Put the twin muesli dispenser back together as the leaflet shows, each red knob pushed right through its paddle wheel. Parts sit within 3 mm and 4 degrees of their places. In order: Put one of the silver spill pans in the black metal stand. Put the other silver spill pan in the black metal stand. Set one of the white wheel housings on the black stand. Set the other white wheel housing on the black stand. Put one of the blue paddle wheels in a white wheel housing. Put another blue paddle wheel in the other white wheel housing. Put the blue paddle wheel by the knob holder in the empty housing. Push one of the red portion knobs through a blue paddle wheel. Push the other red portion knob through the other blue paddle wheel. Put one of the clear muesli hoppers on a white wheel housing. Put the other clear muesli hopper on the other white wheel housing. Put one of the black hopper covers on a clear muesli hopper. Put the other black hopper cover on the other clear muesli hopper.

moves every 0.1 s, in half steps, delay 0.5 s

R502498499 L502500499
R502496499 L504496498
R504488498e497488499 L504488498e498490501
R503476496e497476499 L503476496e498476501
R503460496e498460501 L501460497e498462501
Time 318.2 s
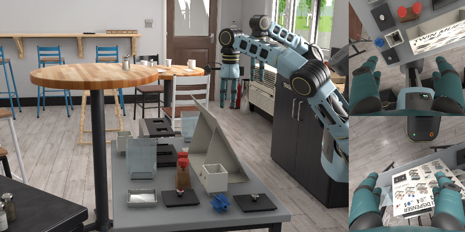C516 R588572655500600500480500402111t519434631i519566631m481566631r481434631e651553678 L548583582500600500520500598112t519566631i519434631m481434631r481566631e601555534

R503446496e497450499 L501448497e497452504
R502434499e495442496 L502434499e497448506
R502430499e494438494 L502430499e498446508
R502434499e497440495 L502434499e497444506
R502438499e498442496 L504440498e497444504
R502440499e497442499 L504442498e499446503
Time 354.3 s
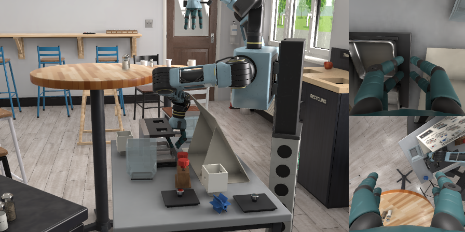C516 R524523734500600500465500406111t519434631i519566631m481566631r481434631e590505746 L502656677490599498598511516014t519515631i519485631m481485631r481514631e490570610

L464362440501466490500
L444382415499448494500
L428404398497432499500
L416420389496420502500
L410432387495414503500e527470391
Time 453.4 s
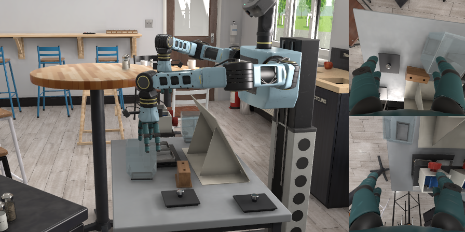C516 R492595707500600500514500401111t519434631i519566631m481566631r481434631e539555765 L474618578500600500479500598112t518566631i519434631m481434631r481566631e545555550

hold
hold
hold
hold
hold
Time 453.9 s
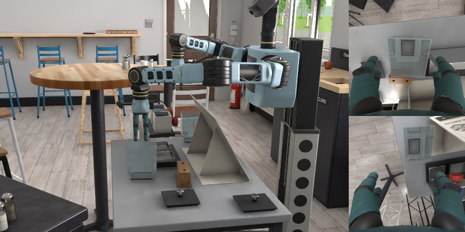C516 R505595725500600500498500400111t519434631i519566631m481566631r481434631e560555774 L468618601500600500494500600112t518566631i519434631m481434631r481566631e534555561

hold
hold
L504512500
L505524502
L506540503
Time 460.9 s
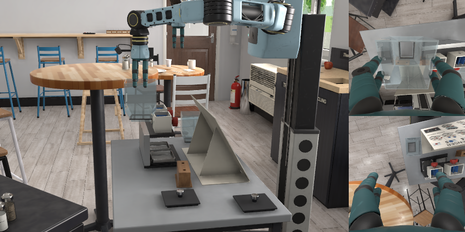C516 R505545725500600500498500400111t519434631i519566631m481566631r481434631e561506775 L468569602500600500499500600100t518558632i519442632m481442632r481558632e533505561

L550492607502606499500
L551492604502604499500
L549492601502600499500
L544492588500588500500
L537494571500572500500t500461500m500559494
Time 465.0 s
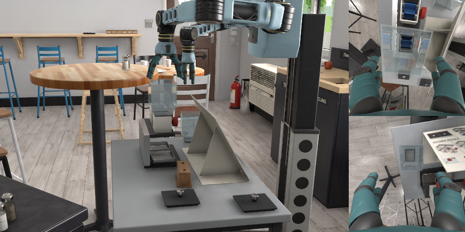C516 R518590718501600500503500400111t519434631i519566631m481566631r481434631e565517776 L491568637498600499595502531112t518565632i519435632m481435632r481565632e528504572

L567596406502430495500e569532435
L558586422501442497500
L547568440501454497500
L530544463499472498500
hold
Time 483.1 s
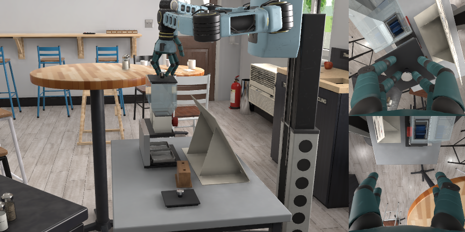C516 R493555714500600500401500484111t519434631i519566632m481566631r481434631e549509766 L489567647495600505594506465042t518529631i519471631m481482631r481518631e527519576

hold
hold
hold
hold
hold
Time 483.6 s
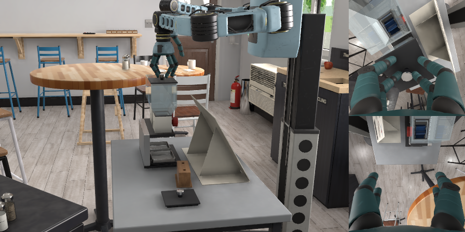C516 R493555714500600500401500484111t519434631i519566632m481566631r481434631e549509766 L489569647503600500594497465042t518529631i519471631m481482631r481518631e525519581

Lm500509497r500491497
Lm500499500r500499500
Lt500502500i500498500m500498500r500502500
Lt500505500i500495500m500496500r500504500
Lt500507500i500493500m500486500r500514500
Lt500503500i500497500m500485500r500515500
Li500499500m500489500r500511500
Lm500495500r500505500
hold
L501498497
L501486497
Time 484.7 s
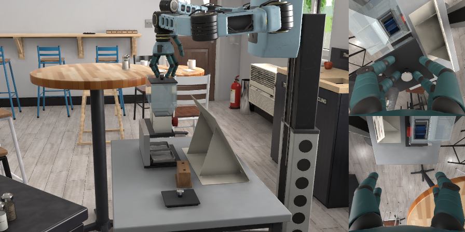C516 R493555714500600500401500484111t519434631i519566632m481566631r481434631e549509766 L489569647503600499594497465050t518533631i519467631m481476631r481524631e525519581

L501464497
L503450485500492500500
L504448461501480502500
L505460426501464502500
L509480388501446502500
L515504362501432502500
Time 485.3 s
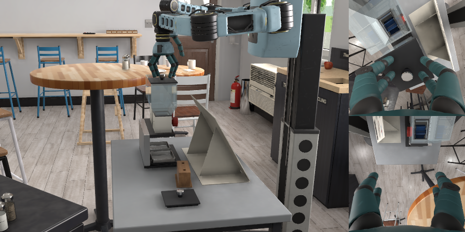C516 R493555714500600500401500484111t519434631i519566632m481566631r481434631e549509766 L489569647503600499594497465052t518534631i519466631m481466631r481534631e525518581

L520528345498426501500
L524546341497422499500
L527562341497424499500
L527574346497424499500e585512405
L527584350497426499500
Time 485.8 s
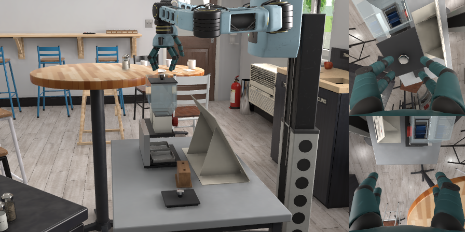C516 R493555715500600500401500484111t519434631i519566632m481566631r481434631e549509766 L489561638501600500598499481052t518534631i519466631m481466631r481534631e528515573

L527596355497428499500
L526604360497432499500
L525616367497436499500
L523624376498440501500
L522634383498444501500
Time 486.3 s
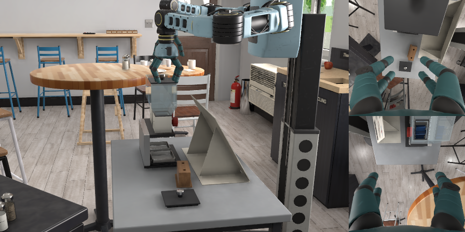C516 R493555714500600500401500484111t519434631i519566632m481566631r481434631e549509766 L492570608500600501595499532052t518534631i519466631m481466631r481534631e542519550

L521644393499448503500
L518652405499454503500
L517660415499458503500
L513666429499466503500
L512668443497472504500
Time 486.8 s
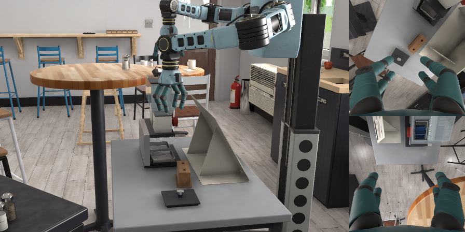C516 R493555714500600500401500484111t519434631i519566632m481566631r481434631e549510766 L496591581501600500570499571052t518534631i519466631m481466631r481534631e558522538

L508656461497480504500
L508632477
L506594490
L504554498
hold
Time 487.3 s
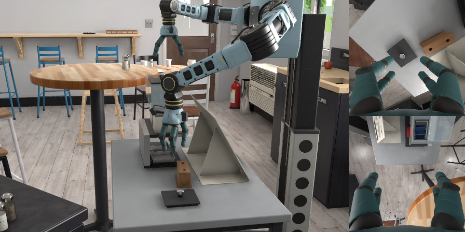C516 R493555714500600500401500484111t519434631i519566632m481566631r481434631e549510766 L499625560501600501542499591052t518534631i519466631m481466631r481534631e561532539

hold
hold
hold
hold
hold
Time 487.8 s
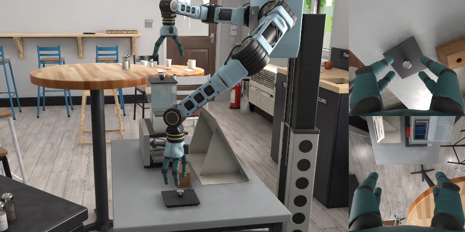C516 R493555714500600500401500484111t519434631i519566632m481566631r481434631e549510766 L500646556501600500536500593052t518534631i519466631m481466631r481534631e557541545

hold
L500498504
hold
L500498504
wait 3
L503510501500498500500t500499500i500501500m500501500r500499500
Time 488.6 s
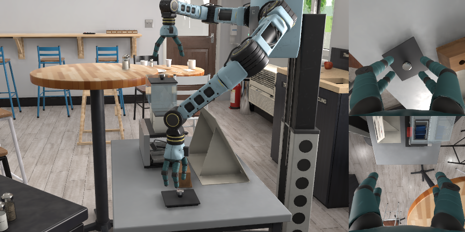C516 R493555714500600500401500484111t519434631i519566632m481566631r481434631e549510766 L500647556500600500536500593052t518534631i519466631m481466631r481534631e557541546

L504524500t500490498i500514497m500515497r500485497
L504538500t500495500i500505500m500505500r500495500
L504548500t500489498i500516497m500516497r500484496
L504546500500500500500t500501501i500498501m500497501r500503501
L504538500i500496501
hold
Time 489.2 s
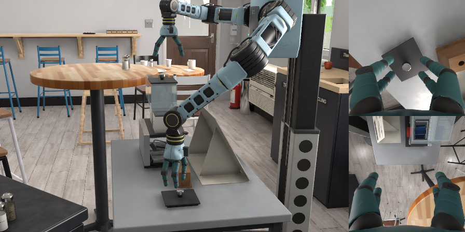C516 R493555714500600500401500484111t519434631i519566632m481566631r481434631e549510766 L500648557500600500536500593051t518533631i519467631m481467631r481533631e557542546

L503510501
hold
hold
hold
Lm500508500r500492500
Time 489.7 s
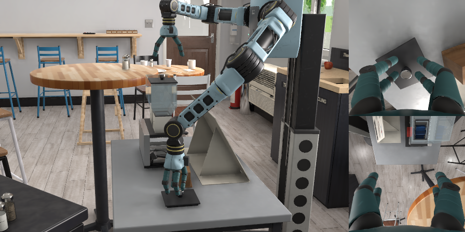C516 R493555714500600500401500484111t519434631i519566632m481566631r481434631e549510766 L500657556501600500535500594040t518528631i519473631m481472631r481528631e555548552

Lm500513500r500487499
Lm500515498r500484497
Lm500515496r500484496
Lm500517494r500484495
Lm500518493r500483494
hold
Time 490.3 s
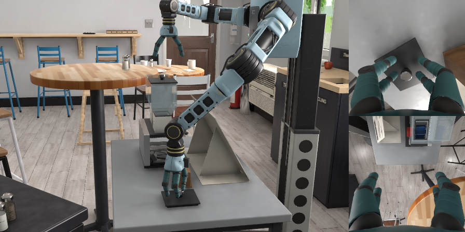C516 R493555714500600500401500484111t519434631i519566632m481566631r481434631e549510766 L500657556500600500535500594041t518529631i519471631m481477631r481523631e555548552

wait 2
L501474502
L501446502
L499404507500496500500e512438448
L500372516500492500500
L498348526502488499500
L498336538502484499500
L495330549502478499500
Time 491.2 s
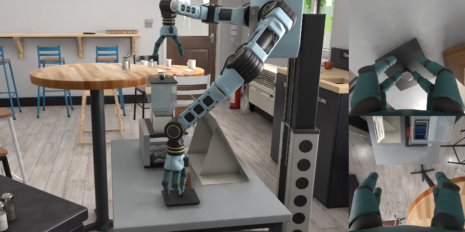C516 R493555714500600500401500484111t519434631i519566632m481566631r481434631e549510766 L500656557500600500535500594041t518529631i519471631m481482631r481518631e555548552

L493330558502474499500
L492334568501470497500
L491338574501468497500
L488342582503466496500
L488346589503462496500
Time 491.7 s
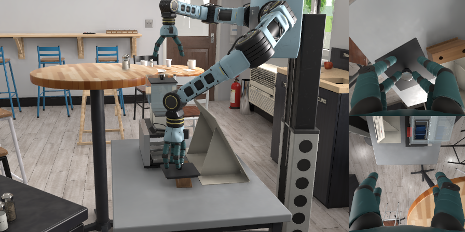C516 R493555714500600500401500484111t519434631i519566632m481566631r481434631e549510766 L499629561499600500529500596041t518529631i519471631m481482631r481518631e560533540

L488350598504460498500
L487356605504456498500e445476528
L487362612505454497500e437472535
L486370620505452497500
L484380628504450495500
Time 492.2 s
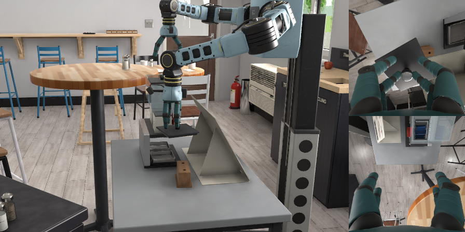C516 R493555714500600500401500484111t519434631i519566632m481566631r481434631e549510766 L497595576500600501506499600041t518529631i519471631m481482631r481518631e561523536

L483390635504448495500
L481406643503444496500
L478422651503442496500
L475442658501440497500
L473460661499440498500
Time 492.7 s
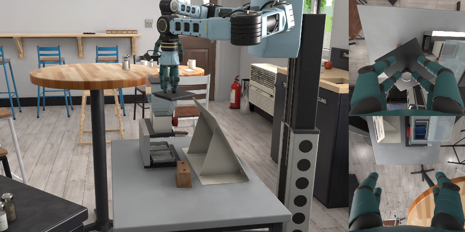C516 R493555714500600500401500484111t519434631i519566632m481566631r481434631e549510766 L494571596500600504478496597041t518529631i519471631m481482631r481518631e552519541

L470476665496438500500
L471490667496438500500
L471504667496438500500
L471514662496440500500
L474524643495446503500
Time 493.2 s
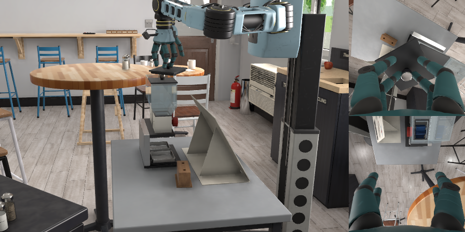C516 R493555714500600500401500484111t519434631i519566632m481566631r481434631e549510766 L488554628501600505439497579041t518529631i519471631m481482631r481518631e531514564

L479532619497456504500
L487542580497470504500
L493546545500482504500
L497536520
L498522505502496504500
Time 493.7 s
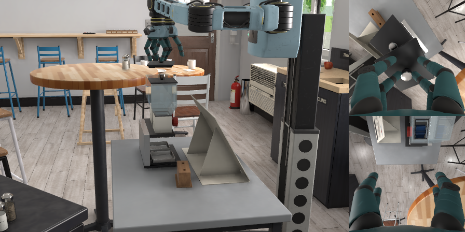C516 R493555714500600500401500484111t519434631i519566632m481566631r481434631e549509766 L482554657502600501414501551041t518529631i519471631m481482631r481518631e523511590

hold
hold
hold
hold
hold
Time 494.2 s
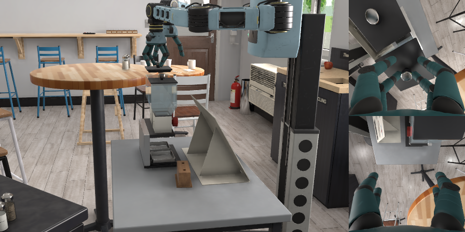C516 R493555714500600500401500484111t519434631i519566632m481566631r481434631e549509766 L480561671500600499407501536041t518529631i519471631m481482631r481518631e524512609

hold
L503498494
L504498491
hold
L505498493
hold
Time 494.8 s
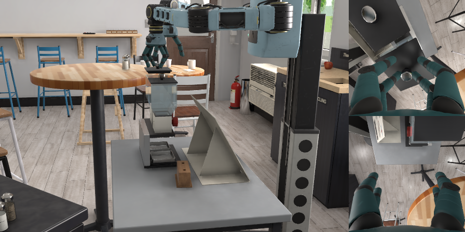C516 R493555715500600500401500484111t519434631i519566632m481566631r481434631e549510766 L480562672500600500406500535041t518529631i519471631m481482631r481518631e524513609

hold
hold
L504510498504498507500
L505522497509498513500
L507528496510498515500
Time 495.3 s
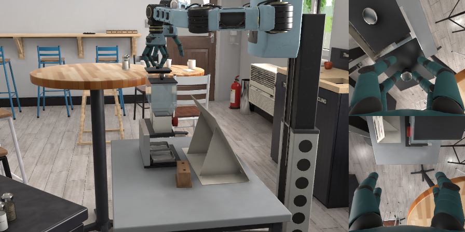C516 R493555714500600500401500484111t519434631i519566632m481566631r481434631e549510766 L480562671500600500406500535041t518529631i519471631m481482631r481518631e524513608

L509526495509500511500
L509516495
L507510496
L506504494
L508502493499500498500
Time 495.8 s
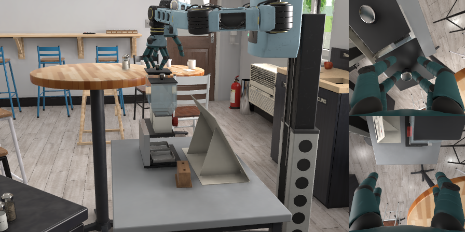C516 R493555715500600500401500484111t519434631i519566632m481566631r481434631e549510766 L480564671496600502406495534041t518529631i519471631m481482631r481518631e524514606

L504504495496500493500
L501506497492500490500
L498508501491500487500
L498508501491500489500
L500506500
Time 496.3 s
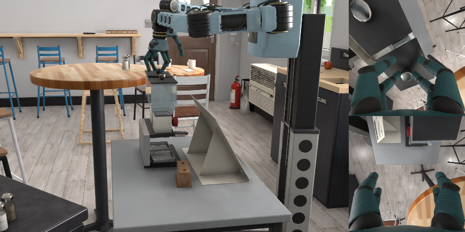C516 R493555715500600500401500484111t519434631i519566632m481566631r481434631e549510766 L481567670492600505407491534041t518529631i519471631m481482631r481518631e523517601

L502504499497500495500
hold
hold
hold
hold
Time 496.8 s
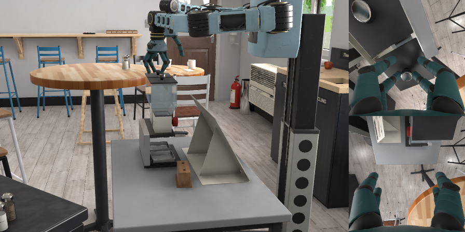C516 R493555714500600500401500484111t519434631i519566632m481566631r481434631e549510766 L480569671499600500406499535041t518529631i519471631m481482631r481518631e524516606

R504484498t500505500i500495500m500494501r500505500 Lm500513495r500488496
R504470498m500494501 L504500498m500505499r500496499
R502458499m500495500 Lt500501500i500499500m500499500r500501500
R502456499t500504499i500497499m500497499r500504499 L503496496t500504500i500496500m500497500r500503500
R502466499t500502501i500496501m500497501r500504501 L503478496t500506500i500494500m500495500r500505500
Rt500514502i500479503m500479503r500522503 L503460494t500516500i500484500m500475499r500525499
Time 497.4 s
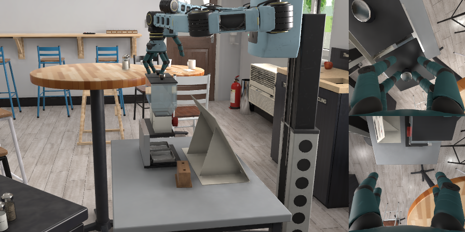C516 R493555714500600500401500484111t519434631i519566632m481566631r481434631e549510766 L480569671501600499406501535041t518529631i519471631m481482631r481518631e524516608

Rt500505501i500493502m500493502r500507502 L511456474501494502500t500525500i500474500m500466500r500534500
Rt500512501i500483502m500482502r500518502 L519462448501490502500t500523500i500476500m500468500r500532500
Rt500493498i500509497m500510497r500490497 L532472409501482502500t500513499i500486499m500481499
L542482374501474502500
Rr500487497 L552490346501468502500i500498500
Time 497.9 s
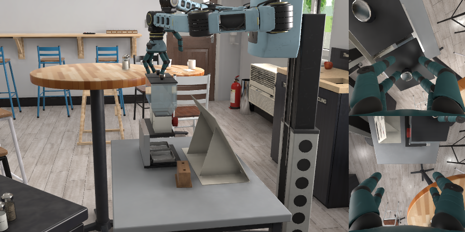C516 R493548715500600500401500484102t519441631i519559631m481559631r481441631e548508766 L480569671501600499406501535048t518532631i519468631m481479631r481521631e524516608

L559500330501466502500
L569512327500466500500m500499500
L574526329501468497500
L580540335500470496500
L583554340499472494500
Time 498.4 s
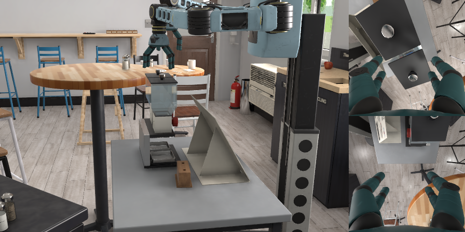C516 R493547715500600500401500484091t519445632i519552633m481552633r481448633e548507766 L484562660499600500404499527099t518558631i519443631m481443631r481557631e523514593

L585566348497474495500
L584572358497476495500
L573566380497480495500
L558554406498484496500
L538534440
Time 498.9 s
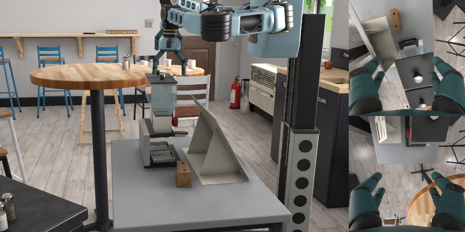C516 R493547714500600500401500484099t519442631i519557631m481558631r481442631e548507766 L497565624497600501400497503101t518558631i519442631m481442631r481558631e539519554

hold
hold
hold
hold
hold
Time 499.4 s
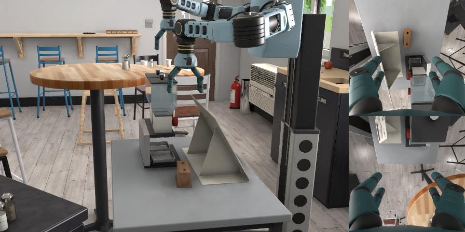C516 R494547714500600500401500484099t519442631i519557631m481558631r481442631e548507766 L510577600499600500401499489101t518558631i519442631m481442631r481558631e556520539

hold
hold
L502500504
R504498498
L502500504
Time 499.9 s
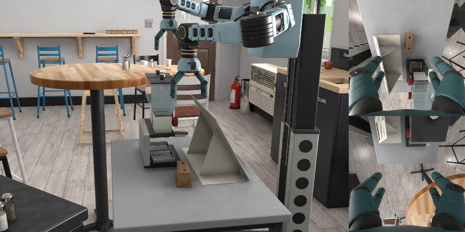C516 R493547714500600500401500484099t519442631i519557631m481558631r481442631e548507766 L513579596500600500401500487101t518558631i519442631m481442631r481558631e560520536

hold
hold
hold
hold
hold
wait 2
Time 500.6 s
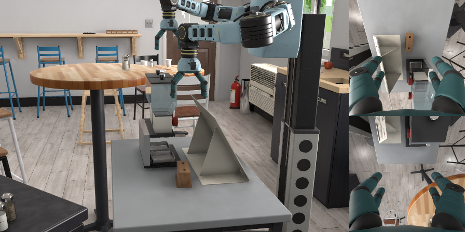C516 R493547714500600500401500484099t519442631i519557631m481558631r481442631e548507766 L512580597500600500401500487101t518558631i519442631m481442631r481558631e560520537

hold
hold
hold
hold
hold
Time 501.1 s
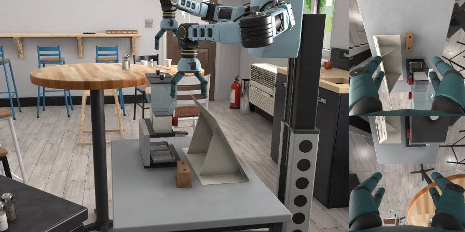C516 R494547714500600500401500484099t519442631i519557631m481558631r481442631e548507766 L512580597500600500401500487101t518558631i519442631m481442631r481558631e560520537

hold
